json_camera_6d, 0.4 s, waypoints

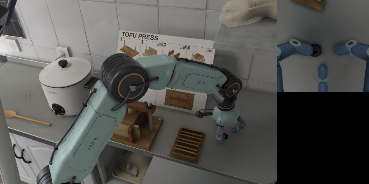R 325 152 989, 21 72 67, 54 -65 53, 40, tips 0 -27 132, 24 14 133, -24 14 133. Base. Camera 774, -9 -78 -63
{"arm": {"position": [0.325, 0.152, 0.989], "rotation": [-0.815, -0.245, 0.525, 0.539, -0.655, 0.530], "gripper": 0.040, "thumb": [0.000, -0.027, 0.132], "index": [0.024, 0.014, 0.133], "middle": [-0.024, 0.014, 0.133]}, "base": [0.000, 0.000, 0.000]}

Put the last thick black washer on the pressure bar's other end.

{"arm": {"position": [0.325, 0.151, 0.989], "rotation": [-0.815, -0.246, 0.525, 0.539, -0.655, 0.530], "gripper": 0.040, "thumb": [0.000, -0.028, 0.133], "index": [0.024, 0.014, 0.133], "middle": [-0.025, 0.014, 0.133]}, "base": [0.000, 0.000, 0.000]}
